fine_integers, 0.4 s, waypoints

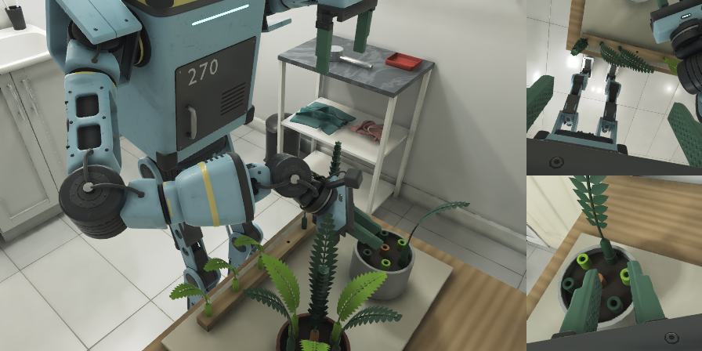R 583 -102 173, 67 43 -60, 54 -84 -1, 27. L 431 -28 456, 0 0 -100, 0 -100 0, 110. Base. Camera 770 -639 730, -51 60 -62, 76 65 0
58324,-10172,17269,-24994,-7202,-12491,2670,43105,-2833,45556,31387,-1,0,11000,0,0,0

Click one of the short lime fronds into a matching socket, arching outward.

48148,-16417,21996,-27346,-2063,-13880,2670,43106,-2811,45523,31391,0,-9,11000,-18,0,1
